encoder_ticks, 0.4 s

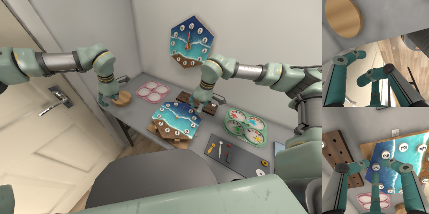R joints 93 54 -94 116 -123 106 112, 442 -263 110, 0 1 -100, -11 99 1, 32, tips 0 -24 146, 21 12 147, -21 12 147. L joints 105 31 -105 101 -121 106 -85, 519 176 151, 10 17 -98, -49 -85 -19, 46, tips 0 -29 102, 28 -16 147, -28 -16 147. Torso joints 374. Base. Camera 103 -13 555, 64 -10 -76, -15 -99 0
3104,2660,982,3363,652,3258,3320,32,0,-24,146,21,12,147,-21,12,147,3241,2403,853,3203,666,3249,1082,46,0,-29,102,28,-16,147,-28,-16,147,374,0,0,2048

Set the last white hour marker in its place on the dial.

3116,2731,930,3091,680,3214,3016,32,0,-24,146,21,12,147,-21,12,147,3235,2403,852,3203,663,3246,1086,46,0,-28,102,27,-16,147,-28,-17,147,378,0,0,2048
